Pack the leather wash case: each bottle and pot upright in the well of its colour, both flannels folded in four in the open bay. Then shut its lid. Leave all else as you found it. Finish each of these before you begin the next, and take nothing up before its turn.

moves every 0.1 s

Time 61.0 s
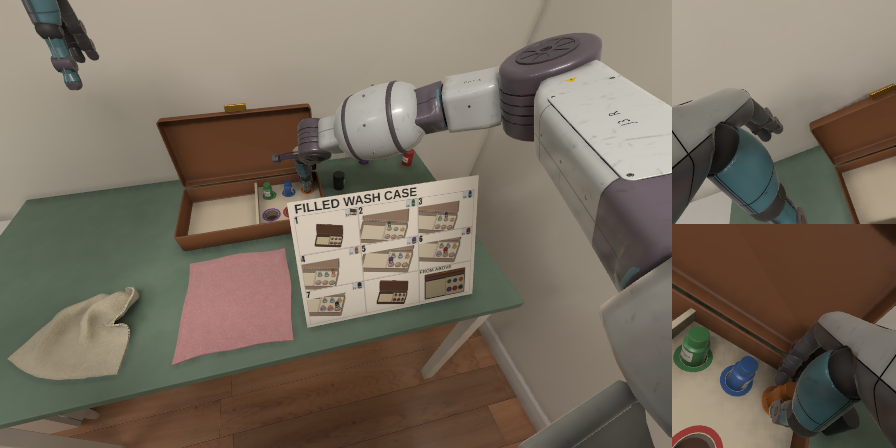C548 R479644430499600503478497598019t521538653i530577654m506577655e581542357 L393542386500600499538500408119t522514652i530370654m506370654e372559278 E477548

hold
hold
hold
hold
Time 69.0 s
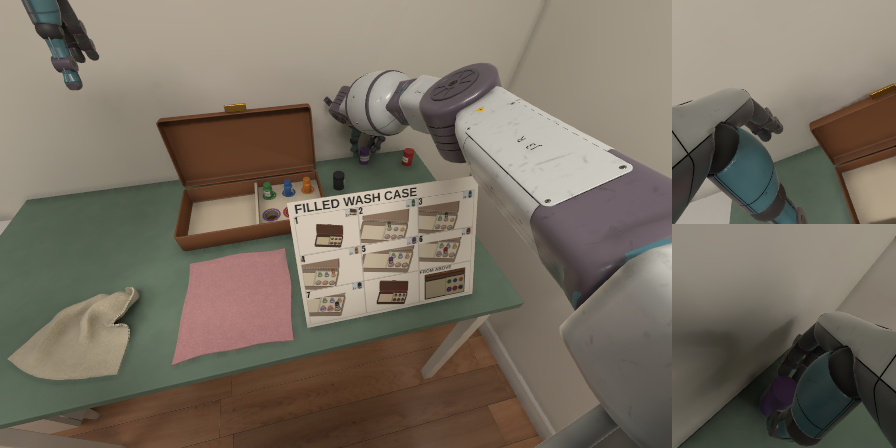C548 R530646479495599511583498555046t521525653i530591655m505592654e555552359 L393543386500600499538500408119t522514652i530370654m506370654e372559278 E477548

Rt500510500i500490500m500490500
Rt500509500i500495500m500490500
Rt500497500i499500500m500496500
Rt501501500i500497499m501500500
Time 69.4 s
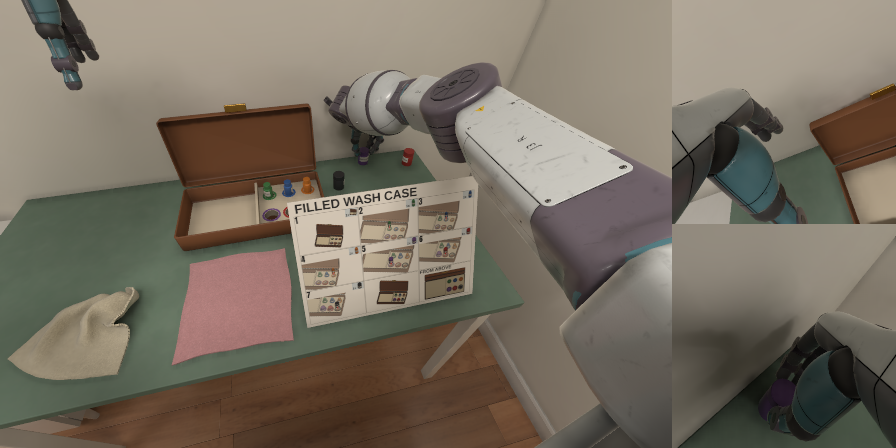C548 R530646479495599512583498555032t521531653i530585655m505582655e556552359 L393543386500600499538500408119t522514652i530370654m506370654e372559278 E477548

Rt501509498i500492498m501499499
Rt501514497i500491498m500498499
Rm500497499
Ri499491498m500496499
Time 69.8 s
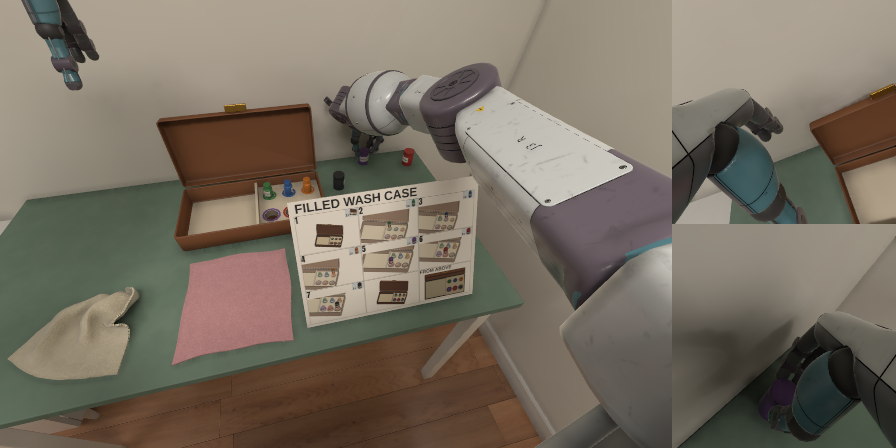C548 R530646479495599511583498555030t521532653i530584654m506582654e556552359 L393543386500600499538500408119t522514652i530370654m506370654e372559278 E477548

hold
hold
R500489500t502513497
R500476500
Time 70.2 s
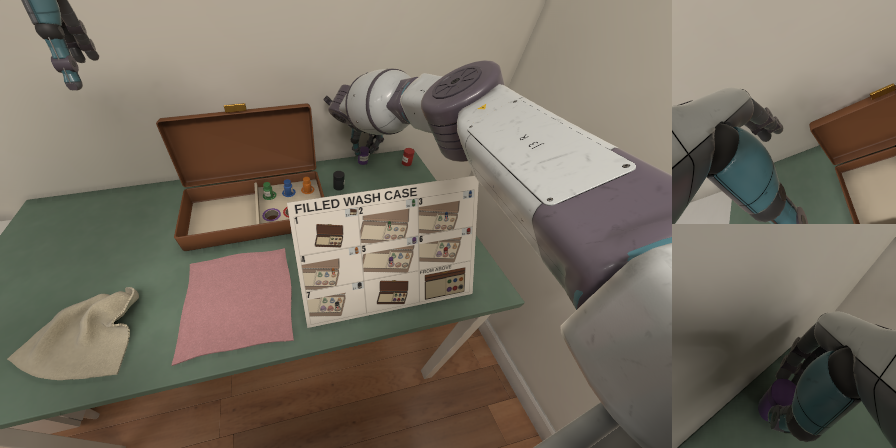C548 R530646479495599511583498555030t521532653i530583654m506582654e556551358 L393543386500600499538500408119t522514652i530370654m506370654e372559278 E477548

R500458499t502514497i500489498
R498450495t502515497e520464502
R491454482500497500500t502517496i500487497m500495498e529458500
R483466468499493500500e534459498
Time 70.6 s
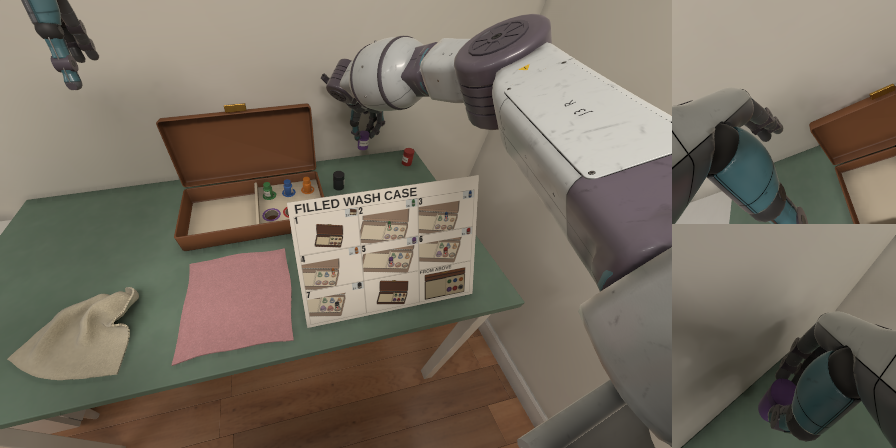C548 R529628476495599512583497556030t521532653i530583655m506582654e565538359 L393543386500600499538500408119t522514652i530370654m506370654e372559278 E477548

R476482456499491500500t502519495i499486496m500494498e534466496
R473493451498490499500e528475495
R471501449498490499500e526489495
R471501449498490499500e524498496
